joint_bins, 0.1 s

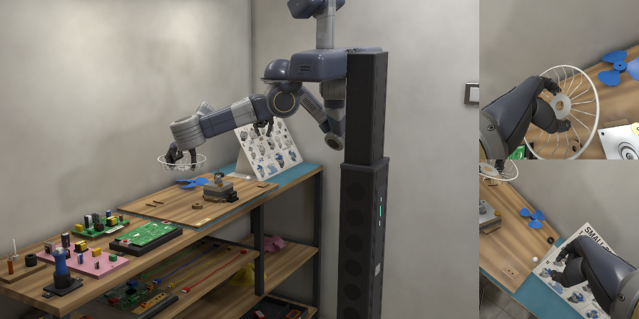R joints 69 41 -61 129 44 -101 15, 403 -236 1041, 0 0 -100, 98 20 0, 11, tips 15 28 124, 15 65 126, 7 44 74, -10 41 66, -21 39 60. L joints 38 73 -92 100 37 -81 77, 534 137 969, -1 -1 -100, -98 -21 1, 66, tips 15 -9 124, 22 -90 125, 8 -90 125, -10 -43 56, -22 -42 51. Torso joints 636. Base. Camera -680 1646 1476, 52 -82 -24, -84 -53 -2

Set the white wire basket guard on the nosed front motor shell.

128 128 128 128 128 128 128 31 128 128 128 128 128 128 128 128 128 128 128 128 128 128 128 118 128 132 135 128 110 143 137 128 128 128 128 128 128 128 128 128 128 128 128 128 128 128 128 128 128 128
